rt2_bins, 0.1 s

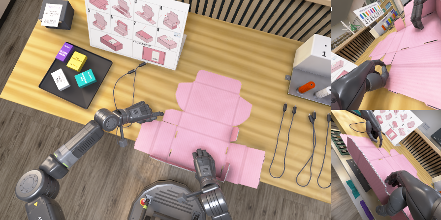R 394 -6 876, 4 1 -100, 91 41 4, 72, tips 15 3 124, 21 90 125, 3 91 126, -13 91 122, -27 92 108. L 528 250 855, 14 -18 -97, -63 74 -23, 0, tips 33 -78 95, 27 -108 120, 6 -40 64, -10 -37 59, -22 -37 55. Base. Camera 369 111 1823, 21 8 -97, 31 -95 -1

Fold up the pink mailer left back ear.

0 128 128 128 128 128 128 59 128 128 128 128 128 128 129 127 128 128 128 128 128 128 128 129 126 126 119 119 129 255 128 128 128 128 128 128 128 128 128 128 128 128 128 128 128 128 128 128
